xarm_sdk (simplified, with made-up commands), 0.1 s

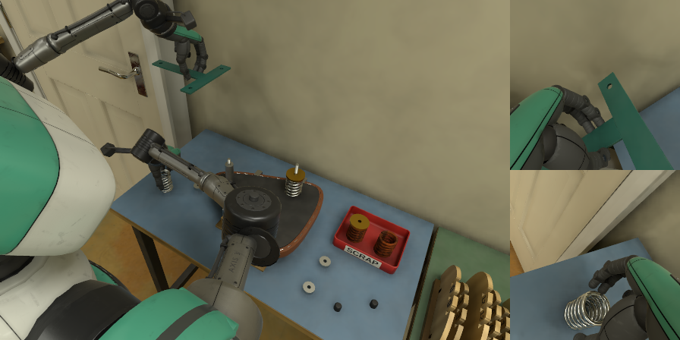R 474 251 848, -1 0 -100, 84 55 -1, 59, tips 15 9 124, 24 83 125, 7 84 125, -10 40 66, -21 39 59. L 622 228 1117, 0 0 -100, -100 0 0, 24, tips 15 -28 124, 24 -67 125, 6 -67 125, -10 -43 56, -22 -42 51. Base. Camera 37 -315 1514, 63 37 -69, 53 -85 2
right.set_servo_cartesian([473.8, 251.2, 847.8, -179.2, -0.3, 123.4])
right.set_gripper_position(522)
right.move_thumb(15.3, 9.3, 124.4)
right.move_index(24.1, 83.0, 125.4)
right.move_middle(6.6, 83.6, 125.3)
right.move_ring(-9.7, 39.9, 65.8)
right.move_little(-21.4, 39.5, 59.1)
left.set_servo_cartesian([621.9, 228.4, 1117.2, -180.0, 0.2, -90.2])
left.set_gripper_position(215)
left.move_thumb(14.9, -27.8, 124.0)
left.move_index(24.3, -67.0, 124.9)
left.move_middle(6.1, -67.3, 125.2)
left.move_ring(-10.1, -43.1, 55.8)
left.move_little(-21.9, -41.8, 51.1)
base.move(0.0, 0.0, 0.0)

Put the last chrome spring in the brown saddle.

right.set_servo_cartesian([473.5, 251.1, 848.2, -179.2, -0.3, 123.3])
right.set_gripper_position(439)
right.move_thumb(15.2, 13.7, 124.3)
right.move_index(23.3, 78.6, 125.3)
right.move_middle(6.6, 79.3, 125.3)
right.move_ring(-9.8, 39.9, 65.8)
right.move_little(-21.2, 39.5, 58.4)
left.set_servo_cartesian([621.4, 228.3, 1118.7, -179.9, 0.2, -90.2])
left.set_gripper_position(86)
left.move_thumb(17.0, -52.9, 114.9)
left.move_index(22.8, -54.9, 121.0)
left.move_middle(5.6, -54.5, 119.7)
left.move_ring(-10.2, -43.4, 55.5)
left.move_little(-21.3, -41.0, 51.7)
base.move(-0.1, -0.1, 0.0)
